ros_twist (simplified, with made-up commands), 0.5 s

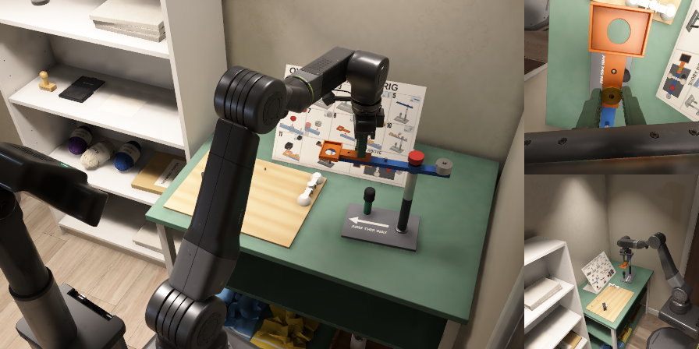R 651 -77 270, 0 -1 -100, 87 49 0, 25. Camera -343 -483 1143, 60 43 -67, 56 -83 -3

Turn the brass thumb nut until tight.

twist: {linear: {x: 0.000, y: 0.000, z: 0.000}, angular: {x: 0.00, y: -0.01, z: -1.97}}
gripper: {position: 0.000}
